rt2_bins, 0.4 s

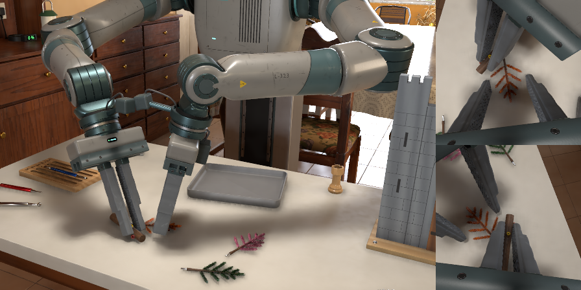R 767 100 18, 19 46 -87, 92 -39 0, 13. L 721 133 23, 11 -23 -97, -90 -44 0, 60. Camera 1369 553 443, -84 -41 -35, -44 90 2

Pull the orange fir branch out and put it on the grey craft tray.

0 128 127 135 128 128 128 254 128 128 128 128 128 128 135
